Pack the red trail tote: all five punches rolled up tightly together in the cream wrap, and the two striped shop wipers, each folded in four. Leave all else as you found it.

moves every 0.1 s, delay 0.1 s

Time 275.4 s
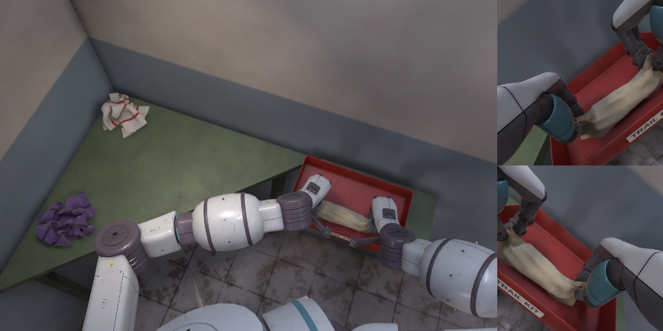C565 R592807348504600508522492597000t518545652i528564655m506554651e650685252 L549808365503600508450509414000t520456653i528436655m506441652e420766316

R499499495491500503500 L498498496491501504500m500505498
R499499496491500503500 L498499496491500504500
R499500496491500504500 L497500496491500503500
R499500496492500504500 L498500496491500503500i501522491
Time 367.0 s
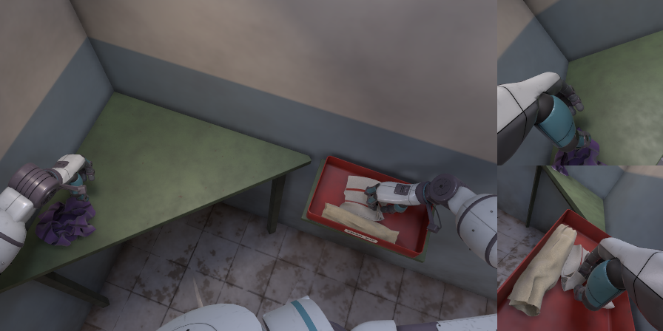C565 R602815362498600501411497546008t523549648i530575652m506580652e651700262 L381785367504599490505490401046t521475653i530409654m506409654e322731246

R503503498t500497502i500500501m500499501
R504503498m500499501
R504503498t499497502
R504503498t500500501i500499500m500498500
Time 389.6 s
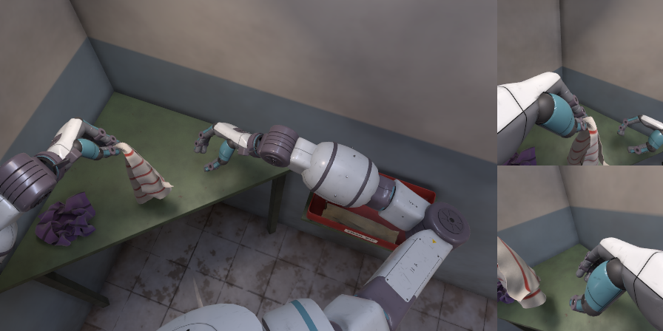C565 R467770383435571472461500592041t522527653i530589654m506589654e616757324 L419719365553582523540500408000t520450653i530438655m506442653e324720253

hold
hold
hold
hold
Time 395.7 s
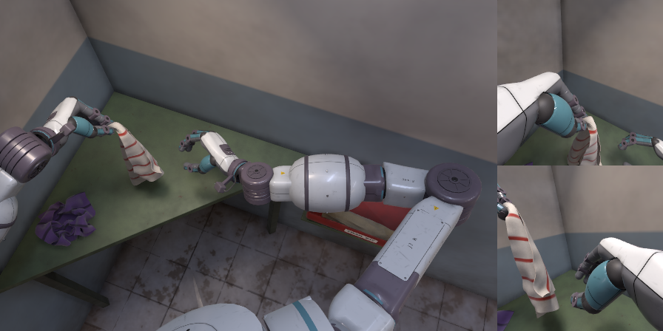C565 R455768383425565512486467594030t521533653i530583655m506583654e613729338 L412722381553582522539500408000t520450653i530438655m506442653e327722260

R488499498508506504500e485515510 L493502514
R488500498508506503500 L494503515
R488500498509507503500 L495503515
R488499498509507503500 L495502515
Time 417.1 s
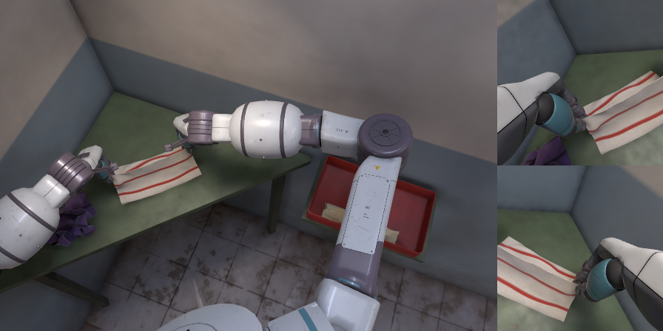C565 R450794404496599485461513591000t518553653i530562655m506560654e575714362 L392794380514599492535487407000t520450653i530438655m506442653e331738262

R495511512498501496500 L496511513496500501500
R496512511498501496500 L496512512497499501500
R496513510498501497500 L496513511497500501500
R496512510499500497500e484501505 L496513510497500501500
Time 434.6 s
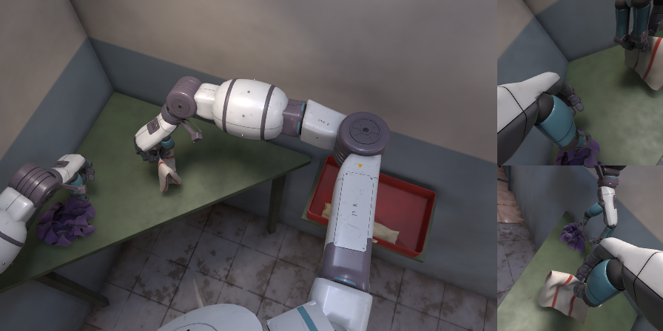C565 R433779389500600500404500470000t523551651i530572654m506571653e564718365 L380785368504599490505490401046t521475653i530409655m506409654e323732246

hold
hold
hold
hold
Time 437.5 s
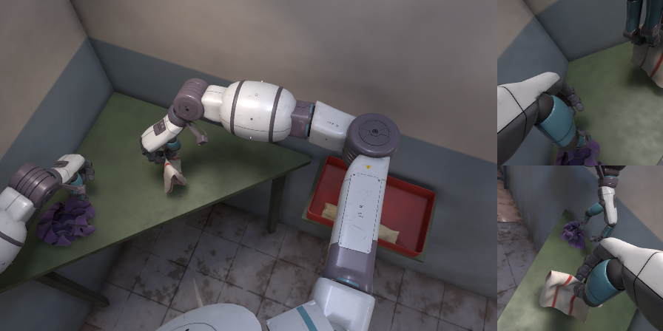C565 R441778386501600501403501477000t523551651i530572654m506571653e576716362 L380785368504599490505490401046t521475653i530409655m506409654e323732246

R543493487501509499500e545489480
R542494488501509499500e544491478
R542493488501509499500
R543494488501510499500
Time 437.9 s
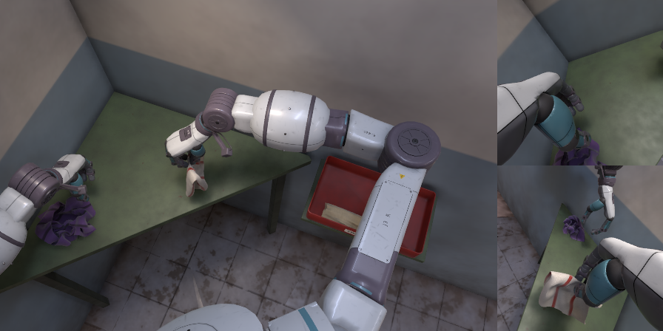C565 R457775382502600504401503489000t523551651i530572654m506571653e591713355 L381785368504599490505490401046t521475653i530409655m506409654e323732246

R543493488501510499500
R543494488501509498500
R542494489501509498500
R542495492501508498500e535496469
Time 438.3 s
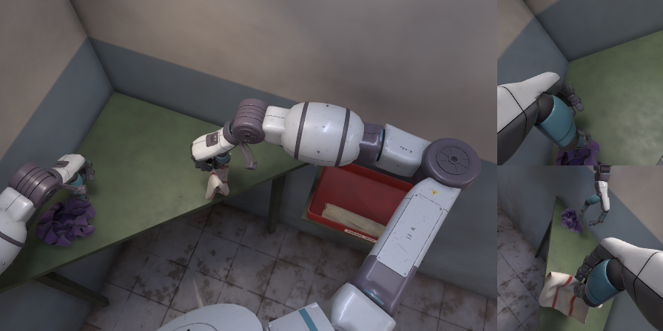C565 R476773377504600506400504503000t522551651i530572654m506571653e608712344 L381785368504599490505490401046t521475653i530409655m506409654e323732246

R543496495500507499500e533496468
R544498499500506499500e531498468 Le499498499
R545500502499506498500
R545498504499506498500
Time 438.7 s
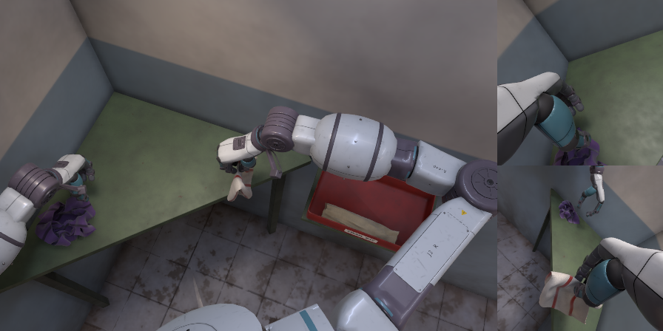C565 R494772375506600506401505514000t522551651i530572654m506571653e622711330 L381786367504599490505490401046t521475653i530409655m506409654e322733246

R545500504499505498500
R544499504500505498500
R544499504500505498500
R544499504500505498500
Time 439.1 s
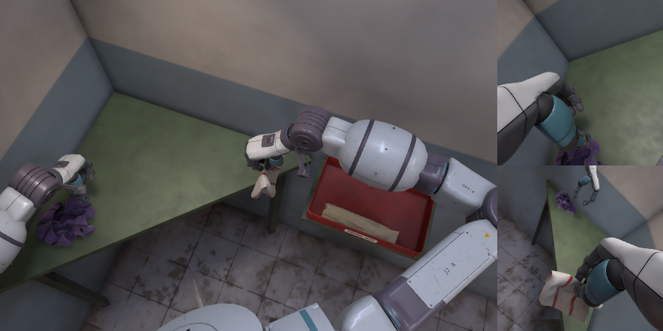C565 R515771377509599505403508522000t522551651i530572654m506571653e635712313 L380785368504599490505490401046t521475653i530409655m506409654e322732246

R545499504499506499500
R545499503499506499500
R545499504500505498500
R544499503500505498500
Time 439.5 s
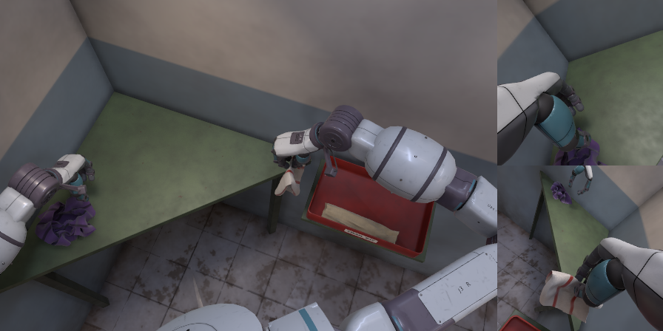C565 R531771379510599504405509529000t522551651i530572654m506571653e641713302 L380785368504599490505490401046t521475653i530409655m506409654e322732246

R543499501499505498500e513502471
R543500495e513504468
R542501489499502499500e512505465
R542501485499501499500e511504463
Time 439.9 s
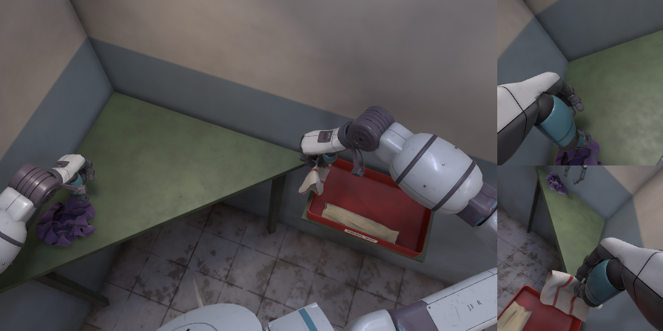C565 R549770379512599503407511534000t522551651i530572654m506571653e646713289 L380785368504599490505490401046t521475653i530409655m506409654e322732246

R542501484498501498500e510503464
R542501484e508503465
R542501485e507503464
R542501484498500499500e506503465
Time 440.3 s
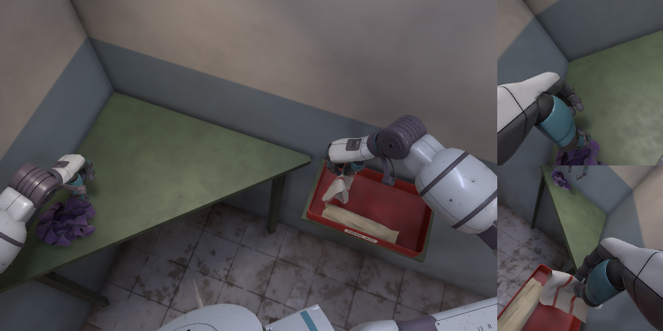C565 R567771372513599501407512536000t522551651i530572654m506571653e650715274 L380785368504599490505490401046t521475653i530409655m506409654e322732246

R542501484498501499500e504503468
R542501484498501499500e503502469
R542501485498501498500e502502472
R541501485e501503474
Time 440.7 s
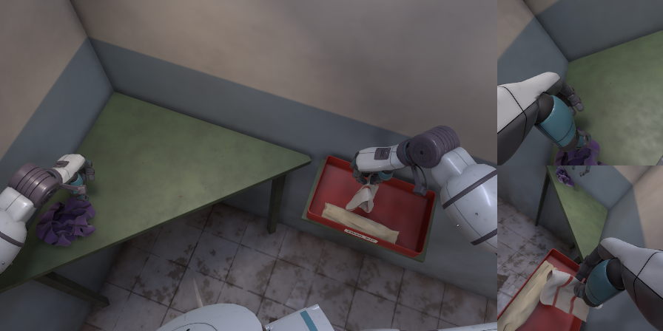C565 R585771366514599499408513536000t522551651i530572654m506571653e652716259 L380785368504599491505490401046t521475653i530409655m506409654e322732246

R541501485
R542501485498501499500
R542501484
R542501484498501498500e499502478
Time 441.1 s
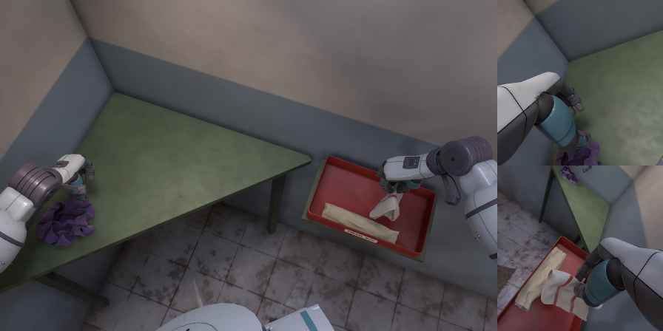C565 R602772359515599498408515537000t522551651i530572654m506571653e653717248 L380785368504599490505490401046t521475653i530409655m506409654e322732246

R541501485e499502480
R533501488498501499500e499502485
R524501491
R513501495499500499500
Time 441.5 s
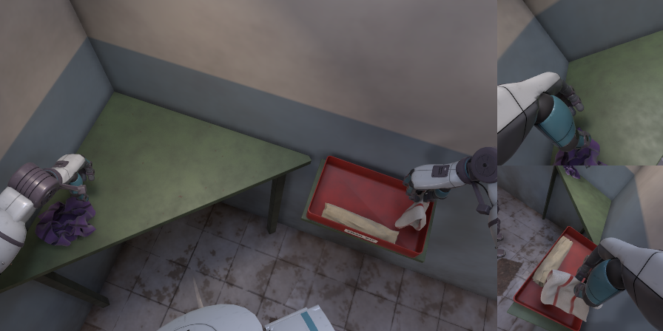C565 R618772353516599496409516537000t522551651i530572654m506571653e652718239 L380784368504599491505491401046t521475653i530409655m506409654e323731246

hold
hold
hold
hold
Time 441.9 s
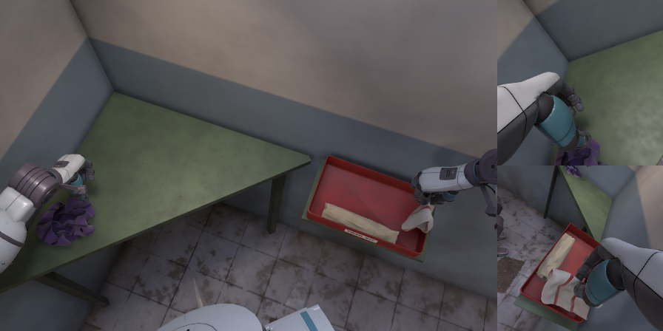C565 R622772352517598495409517537000t522551651i530572654m506571653e652718238 L380785368504599490505490401046t521475653i530409655m506409654e322732246

hold
hold
hold
hold
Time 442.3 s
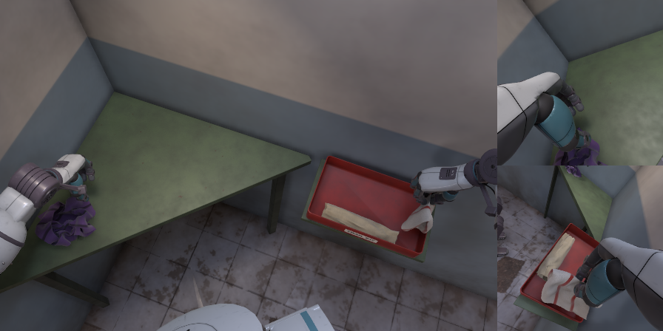C565 R622772352517598495409517537000t522551651i530572654m506571653e652718238 L380785368504599490505490401046t521475653i530409655m506409654e322732246

hold
hold
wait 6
R505501498
R512501496
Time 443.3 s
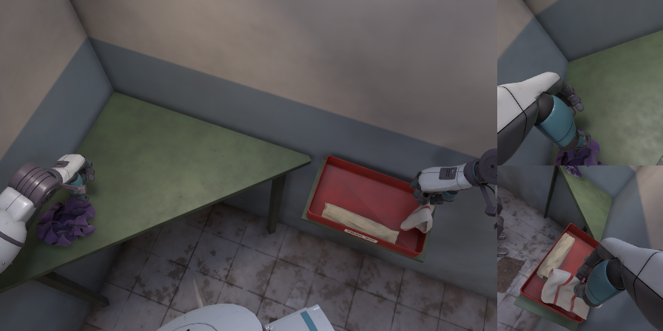C565 R622772352517598495409517537000t522551651i530572654m506571653e652718238 L380785368504599490505490401046t521475653i530409655m506409654e322732246

R520502493
R525502491
R527503489501500499500
R527503489e498505488
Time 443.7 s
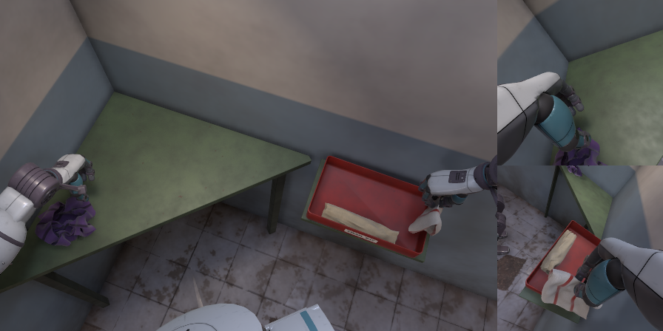C565 R629773350517599495409517537000t522551651i530572654m506571653e652718235 L380785368504599490505490401046t521475653i530409655m506409654e322732246

R527503490
R526504491
R520513494500500499500
R513522496499500498500
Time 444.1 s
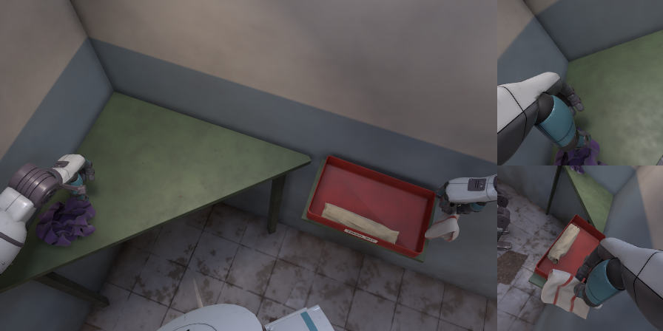C565 R640774346517598497409517537000t522551651i530572654m506571653e651719231 L380785368504599490505490401046t521475653i530409655m506409654e322732246

R509527497499500497500
R507526498e500503500
R500523500500500498500e500504502
R492520504500501497500e500504503
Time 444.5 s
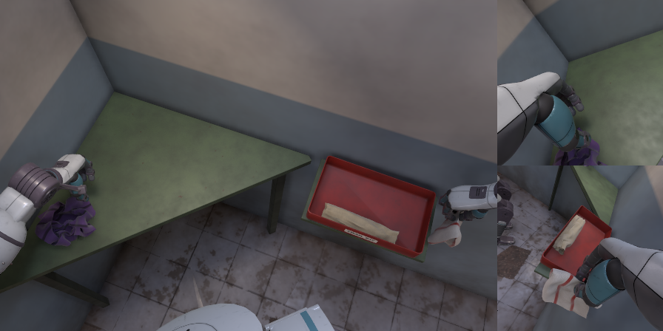C565 R645784344520598495409520537000t522551651i530572654m506571653e651720230 L380785368504599490505490401046t521475653i530409655m506409654e322732246

R484518507500500496500e501500508
R479513510500500496500e502497511
R481510509e502497510
R485509506500500498500e501499508
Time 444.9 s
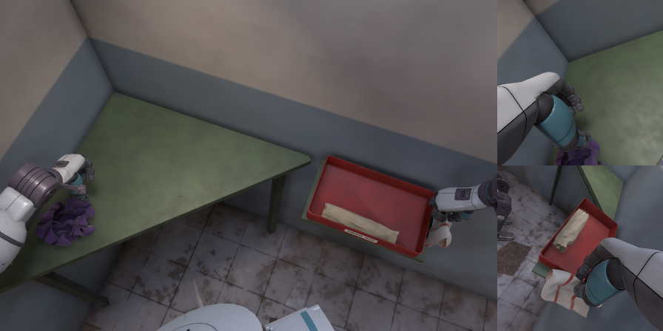C565 R639792347524597495411525537000t522551651i530572654m506571653e651720233 L380784368504599491505490401046t521475653i530409655m506409654e322731246

R490507505
R491505504501500499500
R490504506501500498500
R488508506
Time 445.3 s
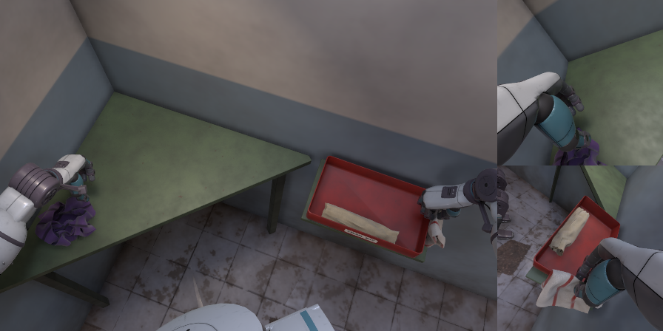C565 R634795350527596495411527538000t522551651i530572654m506571653e652719236 L381785368504599490505490401046t521475653i530409655m506409654e322732246

R486509507500500498500
R486509508501500498500
R486509508501500498500
R486509507501500498500
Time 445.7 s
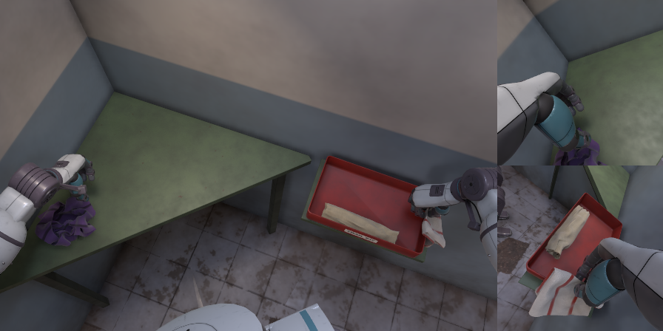C565 R629798352530595495412529538000t522551651i530572654m506571653e652718239 L380785368504599490505490401046t521475653i530409655m506409654e322732246

R486508507500500498500e501500510
R486508507500500497500e501501511
R486509508e501500511
R485509508500500498500e500500514
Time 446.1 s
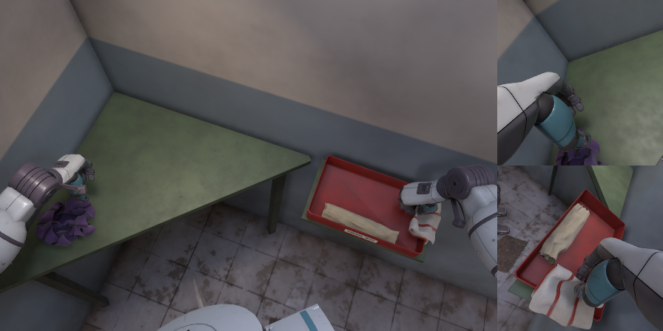C565 R623802356534594495414533538000t522551651i530572654m506571653e653718245 L380785368504599490505490401046t521475653i530409655m506409654e323731246

R485509507500500498500 Le499503500
R485507507500500498500
R486505508
R486509507500500498500e500503513
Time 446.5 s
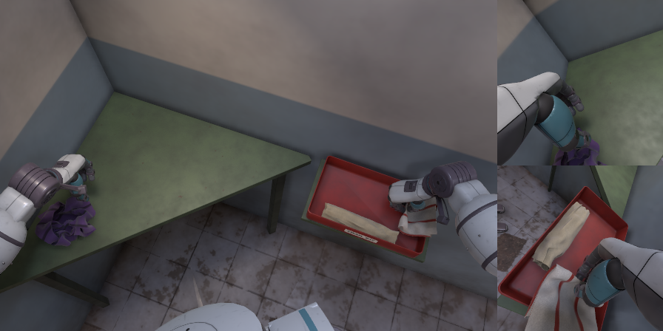C565 R618805358536593495415535538000t522551651i530572654m506571653e653717250 L380784368504600491505491401046t521475653i530409655m506409654e322731246

R485507508e500502512
R485507508501500498500e499501515
R485507507500500498500
R484507506500500498500
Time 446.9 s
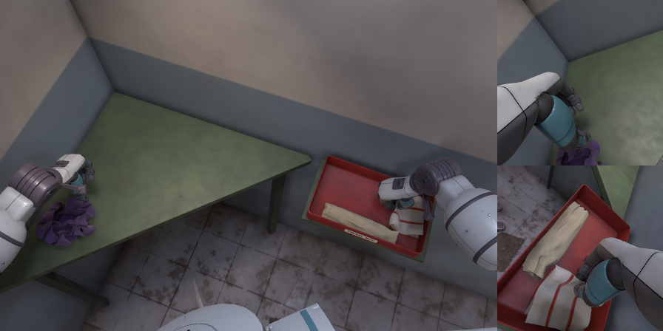C565 R612808361539592495416537538000t522551651i530572654m506571653e653717256 L380785368504599491505490401046t521475653i530409655m506409654e322731246

R484504507
R485506506500500499500
R487505505500500499500
R491503504501500499500
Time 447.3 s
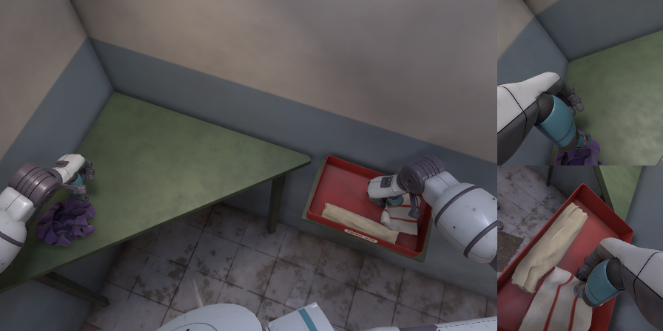C565 R605811364541591495417540538000t522551651i530572654m506571653e652716263 L380785368504599490505490401046t521475653i530409655m506409654e322732246

R495501502
hold
R500500500500500500500
hold
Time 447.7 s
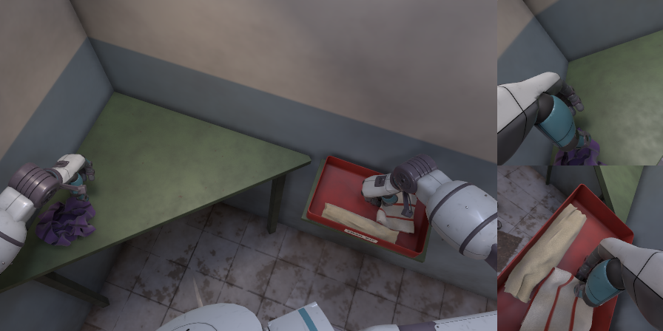C565 R603812365542591495417540539000t522551651i530572654m506571653e652716265 L380785368504599490505490401046t521475653i530409655m506409654e322732246

hold
Rt501509497i500491497m500499499
R499499500501500501500t500491501i500505500m500509501
R498498501501500502500t499478502i500515500m500515501
R498497501501500503500t499476502i500517501m500515501
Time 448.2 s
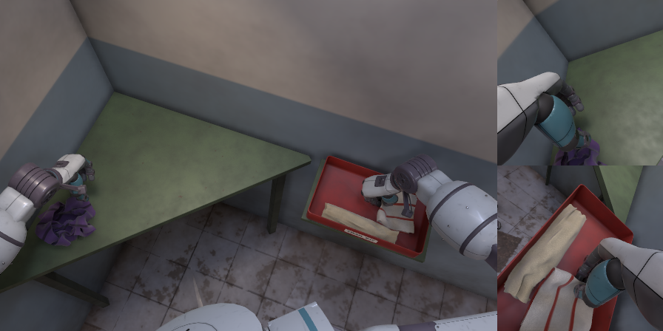C565 R603812365541591496417539539008t522547651i530574654m506577654e652716265 L380785368504599490505490401046t521475653i530409655m506409654e322732246

R499498501501500503500t499485501i500511500
R499498500i500503500m500503500
R499498500501499502500
R498498501501499503500
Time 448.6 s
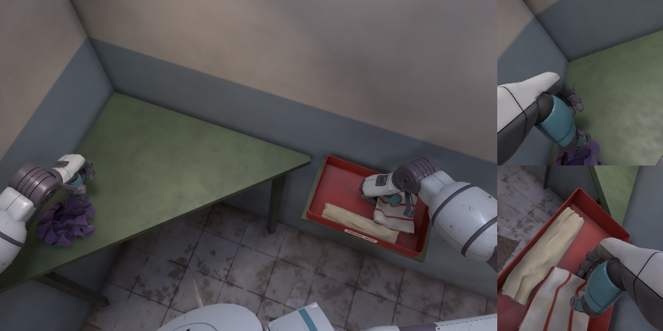C565 R602810366537593497415535539041t521527653i530588654m506588655e652716263 L380785368504599490505490401046t521475653i530409655m506409654e322732246

R495498502501500503500
R492498502501500503500
R491498503501499504500
R491498503502499504500e500506498
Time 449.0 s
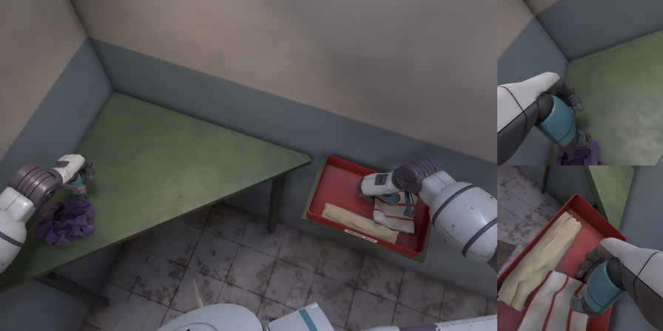C565 R599810366534594499414532539041t521527653i530588654m506588655e652717263 L380785368504599490505490401046t521475653i530409655m506409654e322732246

R491497503502500504500e500505498
R491496502502500504500
R493493501501501504500
R494489500501503504500
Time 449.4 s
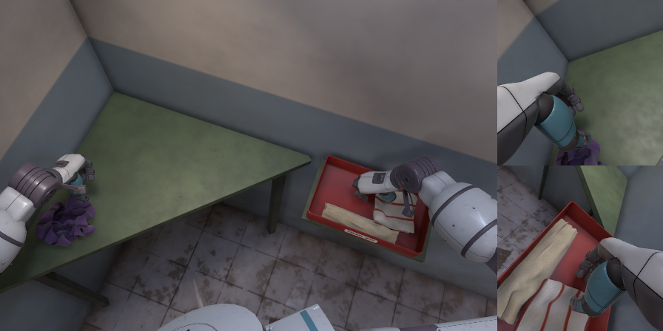C565 R595808367528596501412526539041t521527653i530588654m506588655e652718262 L380785368504599490505490401046t521475653i530409655m506409654e322731246

R493482500501505505500
R492478499502506506500
R489477499502508506500e501504486
R487480500501509505500e500506492
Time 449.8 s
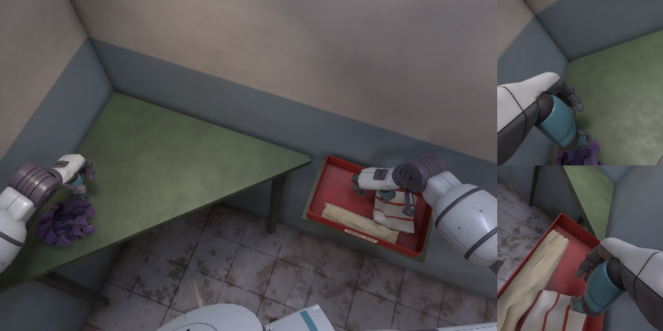C565 R592801367521598501413518546041t521527653i530588654m506588655e652718259 L380785368504599490505490401046t521475653i530409655m506409654e322731246

R486483502501509504500
R485485503501510504500
R484485502501510504500
R484485501500510503500
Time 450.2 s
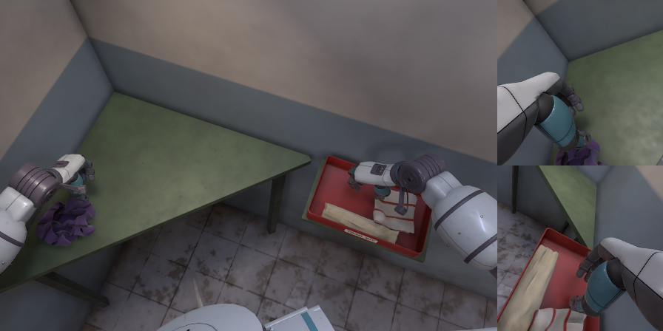C565 R586794368516599500420513559041t521527653i530588654m506588655e652720256 L380785368504599490505490401046t521475653i530409655m506409654e322731246

R484485501500510503500
R484485502501510503500
R484485502501510503500
R485486502501509503500
